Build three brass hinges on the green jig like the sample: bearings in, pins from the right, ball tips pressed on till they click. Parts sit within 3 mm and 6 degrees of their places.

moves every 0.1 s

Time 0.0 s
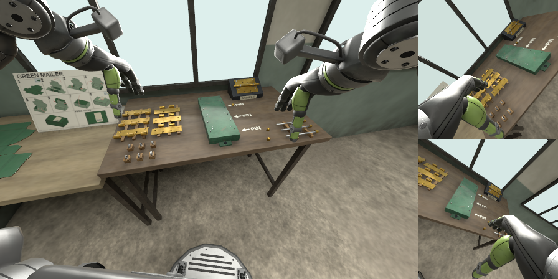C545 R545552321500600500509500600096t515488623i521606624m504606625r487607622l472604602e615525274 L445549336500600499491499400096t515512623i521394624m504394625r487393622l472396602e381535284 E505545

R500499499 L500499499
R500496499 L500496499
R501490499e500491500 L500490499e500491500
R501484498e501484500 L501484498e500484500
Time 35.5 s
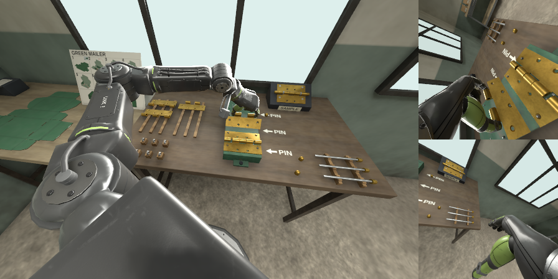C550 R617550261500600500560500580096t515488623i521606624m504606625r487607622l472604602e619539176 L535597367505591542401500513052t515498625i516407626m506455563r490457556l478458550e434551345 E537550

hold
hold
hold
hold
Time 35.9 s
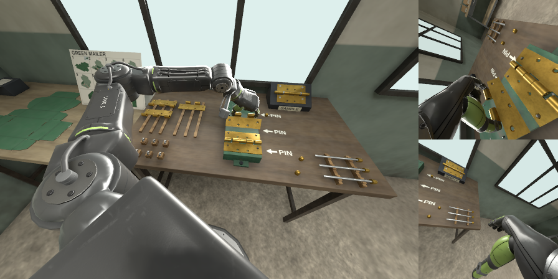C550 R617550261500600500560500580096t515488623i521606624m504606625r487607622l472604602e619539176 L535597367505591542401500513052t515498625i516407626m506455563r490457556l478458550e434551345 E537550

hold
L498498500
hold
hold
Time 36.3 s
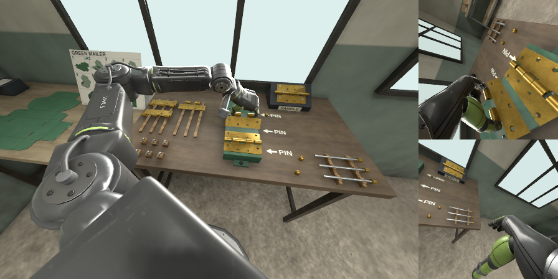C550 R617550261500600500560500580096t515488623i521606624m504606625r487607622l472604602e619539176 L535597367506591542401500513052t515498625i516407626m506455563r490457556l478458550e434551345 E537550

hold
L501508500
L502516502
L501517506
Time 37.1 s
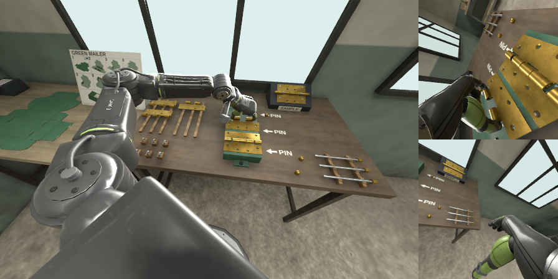C550 R617550261500600500560500580096t515488623i521606624m504606625r487607622l472604602e619539176 L536608372505591542401500512052t515498625i516407626m506455563r490457556l478458550e436555345 E537550

L500513502t501475499i501524500
L500509501t500491501i500508501
Lt500501500i500499500
Lt500503500i500497500
Lt501504500i500495500
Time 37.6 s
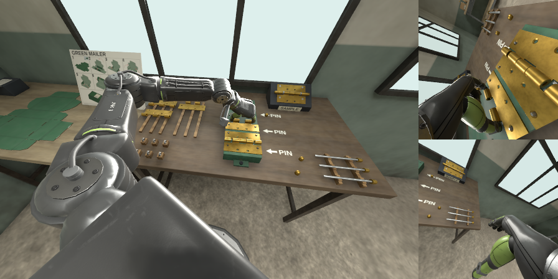C550 R617550261500600500560500580096t515488623i521606624m504606625r487607622l472604602e619539176 L536611373505591542401500512056t515501624i515405625m506455563r490457556l478458550e437556345 E537550

L499500499t501508499i500492499m500501505r500500503l500501503
Li500494499m500502507r500501504
Lt500504500i500498500m500502507r500502507l501502506
L499495500m500500506r500501504l500501503
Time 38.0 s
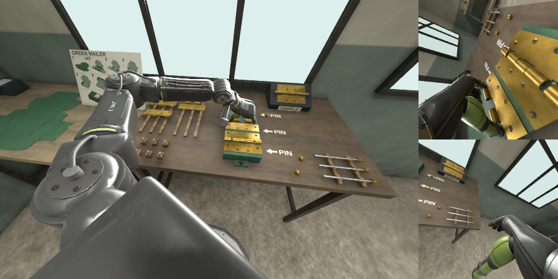C550 R617550261500600500560500580096t515488623i521606624m504606625r487607622l472604602e619539176 L536611373505591542401500512067t515509624i515397625m506457570r490459560l478460554e437556345 E537550

L499483500m500499504r500499503
L494473500500498500500t500490500i500510500m500499503r500501504l500501504
L481473503498493499500t500494501i500505501r500501503
L469479507496487498500t500499500i500499500
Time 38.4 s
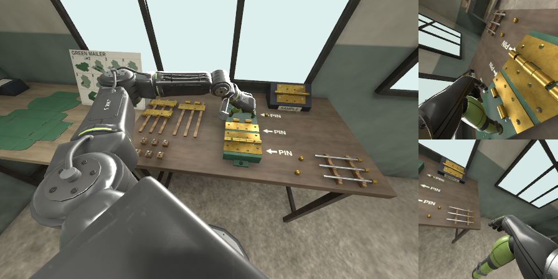C550 R617550261500600500560500580096t515488623i521606624m504606625r487607622l472604602e619539176 L533603373504591541400500508056t515502625i515405626m506457574r490460565l478461559e433553345 E537550

L461490510496484497500t500497500i500503500r500500501
L458498510496483497500t500497500i500503500
L457501510495483497500e468497485
L458500510495483497500t500497499i500502499
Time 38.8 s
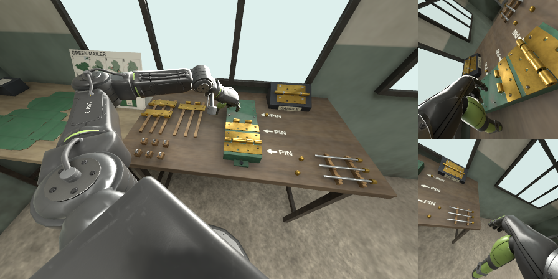C550 R617550261500600500560500580096t515488623i521606624m504606625r487607622l472604602e619539176 L516601377498594535402505483054t515500625i515406626m506456574r490460566l478461560e420553339 E537550

L459500510496482497500
L458502510496482497500t500497500i500503500
L458501510496483497500
L458500510495483497500
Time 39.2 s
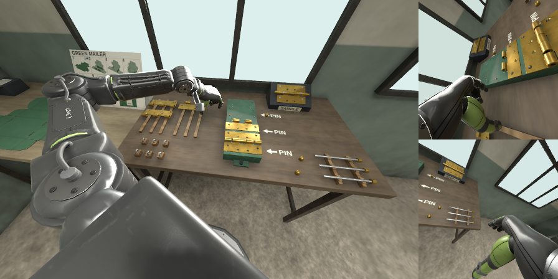C550 R617550261500600500560500580096t515488623i521606624m504606625r487607622l472604602e619539176 L498601382495596528410507457049t516497624i515409626m506456574r490460566l478461560e408553331 E537550

L458500510495483497500
L458500510496482497500
L458501510496482497500
L458501510495483497500
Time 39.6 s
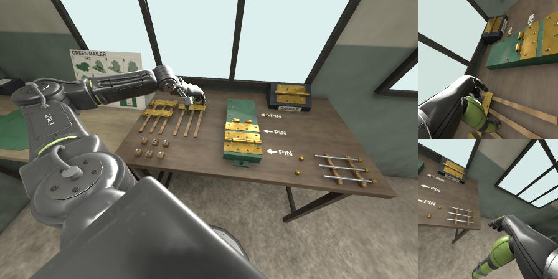C550 R617550261500600500560500580096t515488623i521606624m504606625r487607622l472604602e619539176 L480602386493598520425508435048t516497625i515409626m506456574r490460566l478461560e399552322 E537550

L458500511495483497500
L458500510496483498500
L458501510496482498500
L458501510496482497500
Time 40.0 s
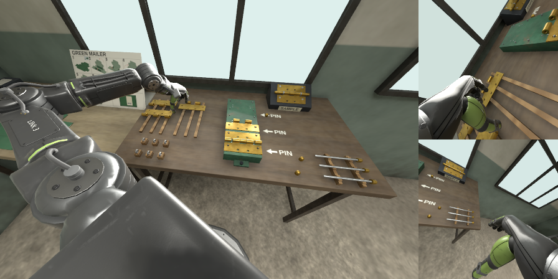C550 R617550261500600500560500580096t515488623i521606624m504606625r487607622l472604602e619539176 L461603390493599511445506417048t516497625i515409626m506456574r490460566l478461560e393551315 E537550

L458500511495483497500
L458500510495483497500e492501489
L458501510496483497500e493502490
L459503510496483497500e494501492
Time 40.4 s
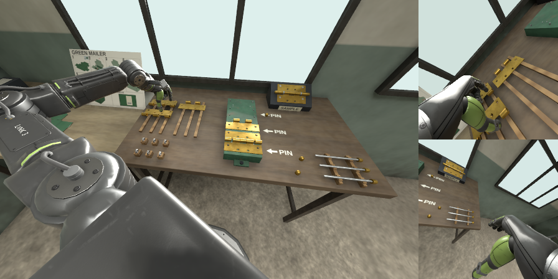C550 R617549261500600500560500580096t515488623i521606624m504606625r487607622l472604602e619539176 L443603394496600503468502405048t516497625i515409626m506456574r490460566l478461560e390551310 E537550

L461508510496483497500e496500496
L466515508496486498500
L480520505498492499500
L493520501
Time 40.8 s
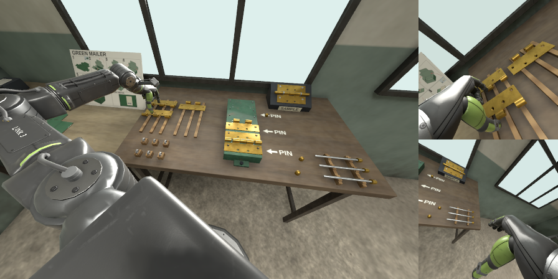C550 R617550261500600500560500580096t515488623i521606624m504606625r487607622l472604602e620539176 L429610398500600497487497401048t516497625i515409626m506456574r490460566l478461560e389551309 E537550

L500511500
hold
hold
hold
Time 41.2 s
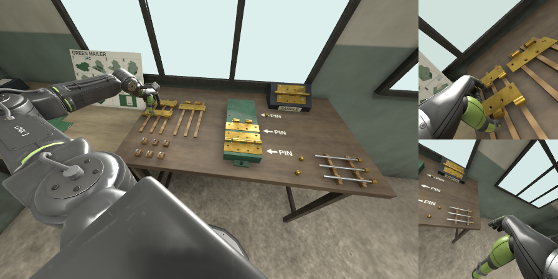C550 R617550261500600500560500580096t515488623i521606624m504606625r487607622l472604602e619539176 L429613398500600497488497401048t516497625i515409626m506456574r490460566l478461560e390551309 E537550

hold
L501499499500499500500
L502499499
hold
L501498500
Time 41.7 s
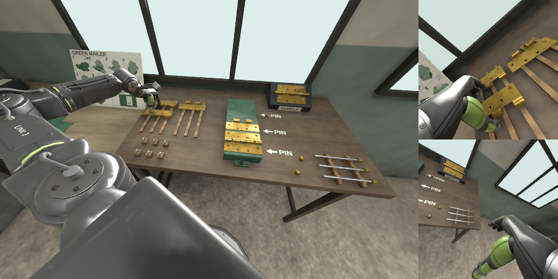C550 R617550261500600500560500580096t515488623i521606624m504606625r487607622l472604602e619539176 L429613398500600497488497401048t516497625i515409626m506456574r490460566l478461560e390551309 E537550

hold
hold
L500508500500501500500
L499518500
L500521500500501500500
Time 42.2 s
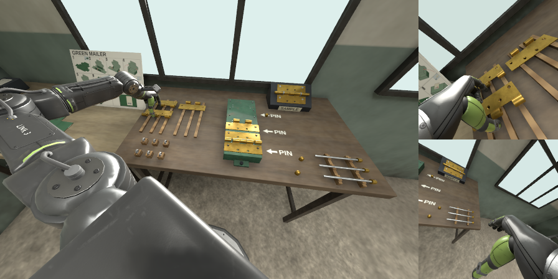C550 R617550261500600500560500580096t515488623i521606624m504606625r487607622l472604602e619539176 L429616398500600497487497401048t516497625i515409626m506456574r490460566l478461560e390551310 E537550

L500517500
L500510500
hold
Lt500492500i500507500m500500499r500500498l501499499
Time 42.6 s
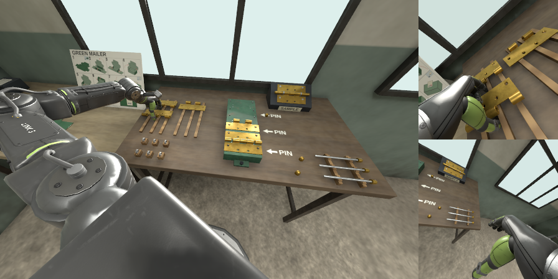C550 R617550261500600500560500580096t515488623i521606624m504606625r487607622l472604602e620539176 L429621398500600498487498401048t515497625i515410626m506456574r490460566l478461560e391551311 E537550

L501500499t501486500i501513500m500500497r500500497l501500497
Lt501484500i501516500l501500497
L501498499t501490499i501512499m500500497r500500497l501500497
L501496499t500496499i500506499m500500497r500500497l501499497
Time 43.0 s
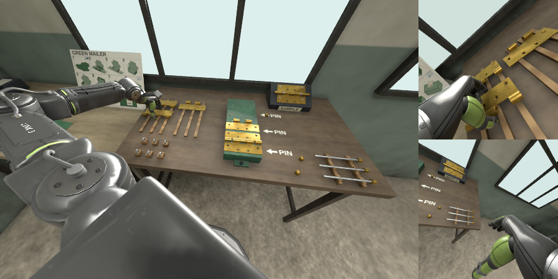C550 R617550261500600500560500580096t515488623i521606624m504606625r487607622l472604602e619539176 L429621398500600498487498401036t515487625i515416626m506456571r490460563l479461557e391551311 E537550

L501495499t501503500i500499500m500500497r500500497
Lr500499499l499499499
Lm500500501r500499501l499500502
Lm500500502r500500502l500500502
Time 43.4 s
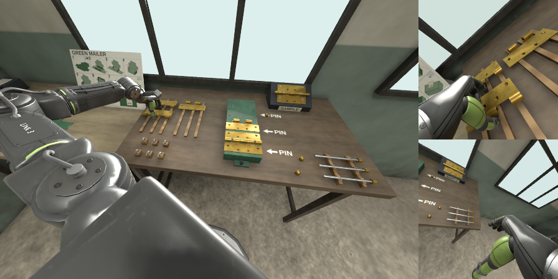C550 R617550261500600500560500580096t515488623i521606624m504606625r487607622l472604602e620539176 L429620398500600497487497401040t515491625i515415626m506456568r491459561l478460555e391551310 E537550

Lt500499500m500500501r500501500l501500500
Lt500496500i500504500m500500505r500501504l500501503
L501500500
Lt500499500i500501500
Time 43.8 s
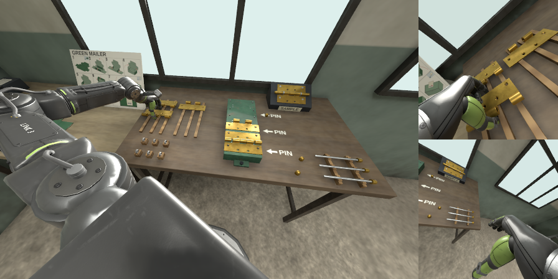C550 R617550261500600500560500580096t515488623i521606624m504606625r487607622l472604602e620539176 L429620398500600497487497401039t515490625i515416626m506457574r491460565l478461559e391551311 E537550

Lt501494500i501506500m500500499r499499500
Lt501488499i501512499m500500497r500500497l501499497
Lt501485499i501514499r500500497
Lt501484498i501515499m500500497r500500497
Lt501484498i501516499m500500497r500500497l501500498
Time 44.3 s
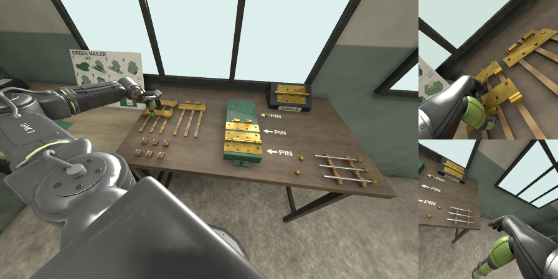C550 R617550261500600500560500580096t515488623i521606624m504606625r487607622l472604602e620539176 L429621398500600497487497401036t515488625i515417625m506456570r490460562l479460556e391551311 E537550

Lm500500497l500500498
Lm500500497r500500497l500500498
hold
L500496500m500500497r500499497l500499498
L500485499
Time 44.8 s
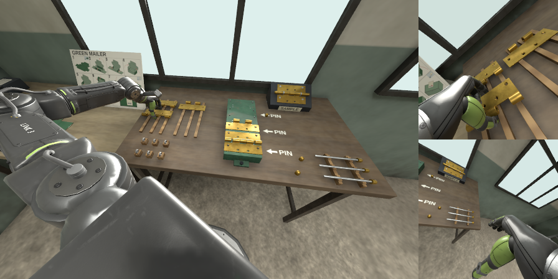C550 R617550261500600500560500580096t515488623i521606624m504606625r487607622l472604602e619539176 L429620398500600497487497401036t515488624i514416626m506456566r490460559l479460553e391551310 E537550

L502471499i502516498m500500497l500499498
L507458498m500499498r499499499
L515452496
L530463494
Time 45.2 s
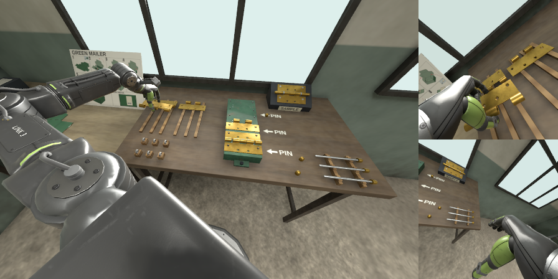C550 R618550261501600500560500580096t515488623i521606624m504606625r487607622l472604602e620539176 L432605397500600498487498401036t515488624i515417625m506456564r490459557l478459552e390550309 E537550

L545480492m500499499r500499499l500499499
L553492491
L554497490
L554498490
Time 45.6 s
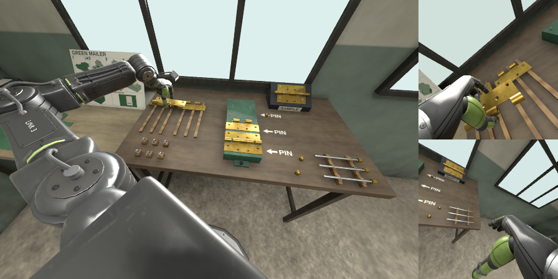C550 R617550261500600500560500580096t515488623i521606624m504606625r487607622l472604602e619539176 L453600394500600498487498401037t515488624i515417625m506455563r490458556l478458551e395551317 E537550

L554498489
L554498489
Re500500501 L553498490e529500528
L553498490499500500500e532498528
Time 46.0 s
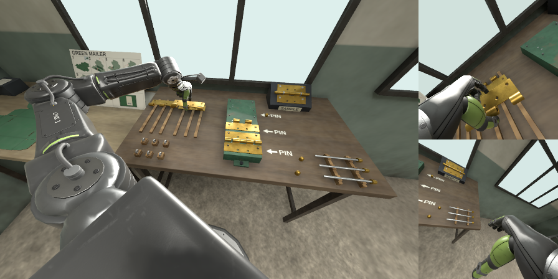C550 R617550261500600500560500580096t515488623i521606624m504606625r487607622l472604602e619539176 L476601390500600497487497401037t515488624i515417625m506455563r490458556l478458551e405552328 E537550

L553497490e535499527
L553499489e538500526
L553498489
L552498489
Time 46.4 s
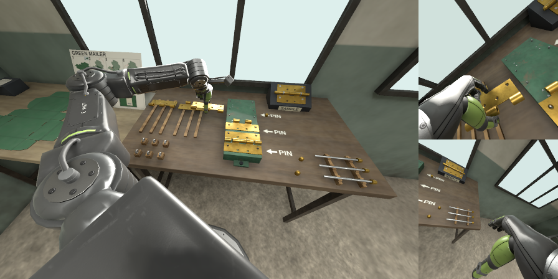C550 R617550261500600500560500580096t515488623i521606624m504606625r487607622l472604602e619539176 L499601386500600497487497401037t515488624i515417625m506455563r490458556l478458551e422552340 E537550

L552498489
L553498489
L552498490e548499513
L551498490e549496510
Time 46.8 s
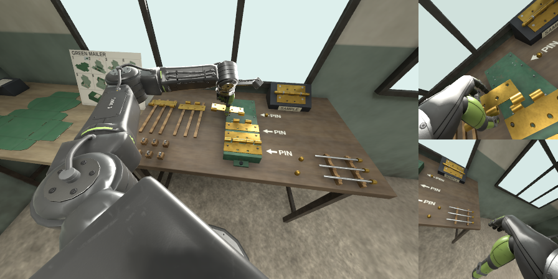C550 R617550261500600500560500580096t515488623i521606624m504606625r487607622l472604602e619539176 L522601382499600497487497401037t515488624i515417625m506455563r490458556l478458551e442553347 E537550

L548499490
L534506492
L517513496
L505510499
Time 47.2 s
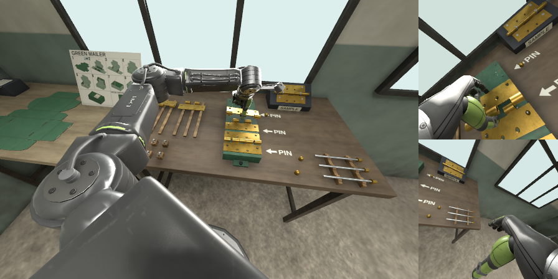C550 R617550261500600500560500580096t515488623i521606624m504606625r487607622l472604602e618539176 L536604379499600497487497401037t515488624i515417625m506455563r490458556l478458551e456553348 E537550

hold
hold
hold
hold
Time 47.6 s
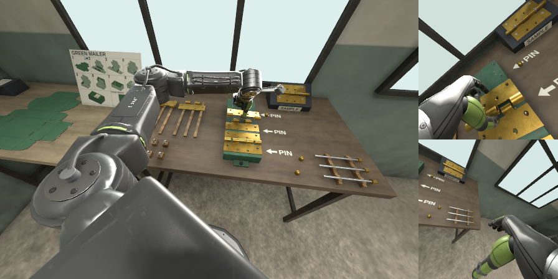C550 R617550261500600500560500580096t515488623i521606624m504606625r487607622l472604602e619539176 L537605379500600497487497401037t515488624i515417625m506455563r490458556l478458551e457554348 E537550

hold
L498498500
L497498500
hold
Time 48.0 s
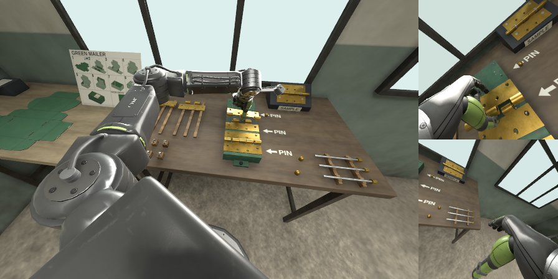C550 R617550261500600500560500580096t515488623i521606624m504606625r487607622l472604602e619539176 L537605379500600497487497401037t515488624i515417625m506455563r490458556l478458551e456554348 E537550

hold
hold
L499499499500500501500
L499502499502500503500
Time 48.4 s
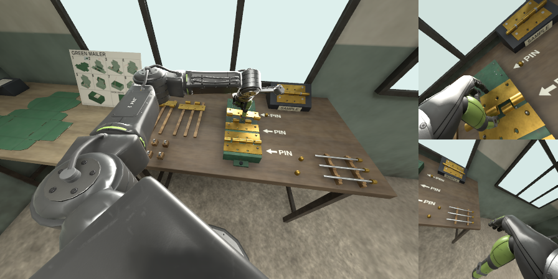C550 R617550261500600500560500580096t515488623i521606624m504606625r487607622l472604602e619539176 L537605379499600497487497401037t515488624i515417625m506455563r490458556l478458551e457554348 E537550

L499503499503500505500
L499504499503499504500t502485498r500499500
L499504500
L500503499
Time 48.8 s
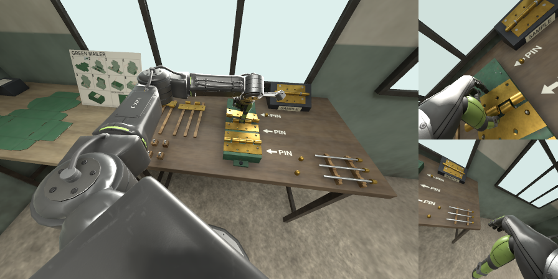C550 R617550261500600500560500580096t515488623i521606624m504606625r487607622l472604602e619539176 L536608379494600501488500401037t516488624i515417625m506455563r490457556l478458551e459555348 E537550

L501501499500500498500
L500501499499500495500
L498502499499500492500
L497502500498500493500
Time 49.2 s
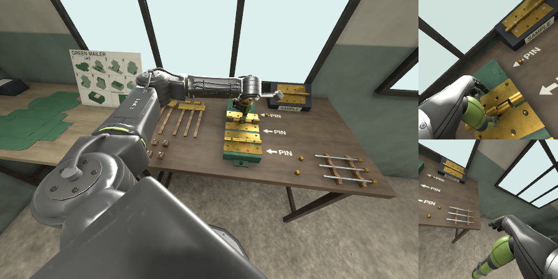C550 R617550261500600500560500580096t515488623i521606624m504606625r487607622l472604602e619539176 L537609379500600500488500401037t515488624i515417625m506455563r490457556l478458551e456556348 E537550

L498501500498500496500t502486499i501515499
L499501500498500498500t500493500i500507500
L499501500498500500500t499500500i500499500
L499500500498500500500t500502500i500498500
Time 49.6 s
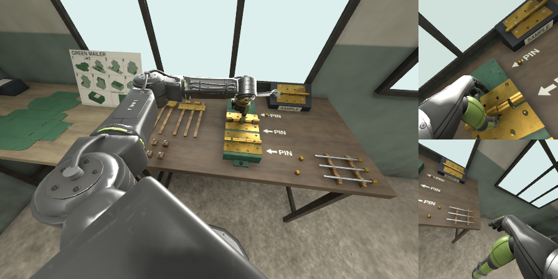C550 R617550261500600500560500580096t515488623i521606624m504606625r487607622l472604602e619539176 L537610379504600497488497401038t515488624i515416626m506455563r490457556l478458551e455557348 E537550

L499500499t499504500i500496500
Lt500508500i500494500m500501503r500501502l500501502
Li500496500m500502507r500503504l500501503
Lm500502507r500502506l501502506
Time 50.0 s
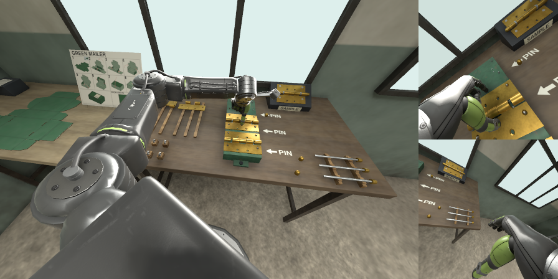C550 R617550261500600500560500580096t515488623i521606624m504606625r487607622l472604602e619539176 L537610379504600496488496401047t515496625i515410625m506456566r490458558l478459552e455557348 E537550

Lt500501500m500501507r500501503l500501504
L499496499m500500505r500500502
L499485499r500500502l500500502
L497474501501502500500t500508500i500492500
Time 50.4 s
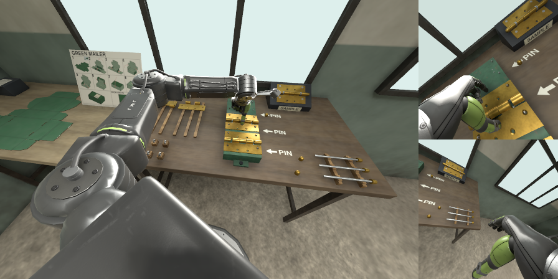C550 R617550261500600500560500580096t515488623i521606624m504606625r487607622l472604602e619539176 L537608379504600496488496401048t515497624i515410625m506457573r490460562l478460557e455556348 E537550

L489473506502507502500t500513499i500487499r500500502e488485500
L481479511504512503500m500500501r500500502l501500501
L476489514505516503500r500500502
L475497514505517503500r500500502l500500501
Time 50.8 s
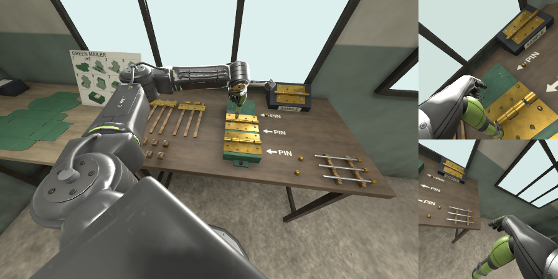C550 R617550261500600500560500580096t515488623i521606624m504606625r487607622l472604602e619539176 L530600383500600501472501404067t515509624i515397624m506457574r490460565l479460558e446552348 E537550

L475500515505517503500
L476500515505518503500l500501501
L475500515505518503500
L475500515505517503500
